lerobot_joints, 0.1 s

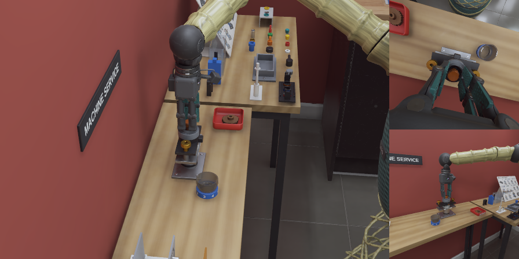R joints 120 29 69 100 -65 -82 -110, 719 -30 161, 0 -2 -100, 9 100 -2, 32. Torso joints 496. Camera 585 1256 1002, 8 -83 -56, -100 -9 -1
{"j1.pos": 120.2, "j2.pos": 28.8, "j3.pos": 69.5, "j4.pos": 100.1, "j5.pos": -65.2, "j6.pos": -82.1, "j7.pos": -110.4, "grip.pos": 28, "t1.pos": 496.0}

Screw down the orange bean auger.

{"j1.pos": 118.7, "j2.pos": 29.3, "j3.pos": 71.5, "j4.pos": 100.3, "j5.pos": -66.6, "j6.pos": -83.3, "j7.pos": -124.1, "grip.pos": 28, "t1.pos": 496.5}
